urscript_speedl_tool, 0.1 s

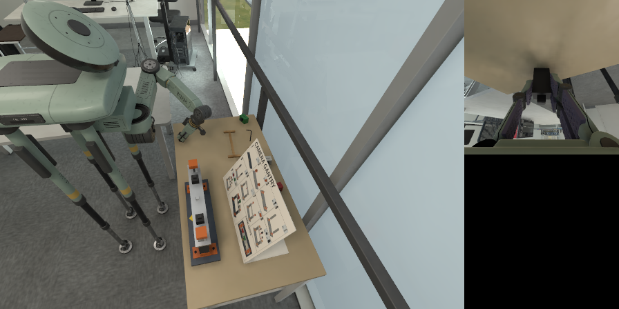R -252 896 907, -54 83 17, -29 1 -96, 29. Base. Camera 939, 3 76 65, 100 -4 0

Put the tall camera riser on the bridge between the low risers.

speedl(in_tool([-0.064, 0.008, -0.089, -0.05, 0.00, -0.07]), a=5)
rq_move(214)
set_base([0.000, 0.000, 0.00])
